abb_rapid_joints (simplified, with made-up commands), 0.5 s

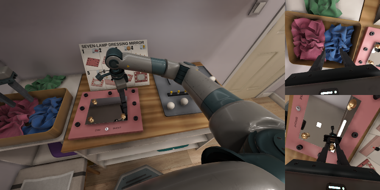R joints 70 21 -70 104 -106 106 164, 566 -48 56, 0 0 -100, 100 6 0, 33. L joints 83 57 -71 96 87 -104 44, 612 413 155, 0 0 -100, 12 -99 0, 60. Torso joints 646. Base. Head -19 49. Camera 130 -23 568, 62 -21 -76, -33 -95 0
T_ROB_R: MoveAbsJ [70.3,20.5,-70.3,103.8,-105.7,105.9,164.5], v10, fine, tool0;
T_ROB_R: g_MoveTo 33.0;
T_ROB_L: MoveAbsJ [82.7,57.4,-70.5,95.8,87.1,-103.5,44.1], v10, fine, tool0;
T_ROB_L: g_MoveTo 59.8;
Set_torso [646.1];
Set_base [0.0,0.0,0.0];
Set_head [-19.0,49.1];

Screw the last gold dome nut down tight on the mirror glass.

T_ROB_R: MoveAbsJ [75.7,21.9,-77.3,103.9,-101.5,100.1,136.0], v60, fine, tool0;
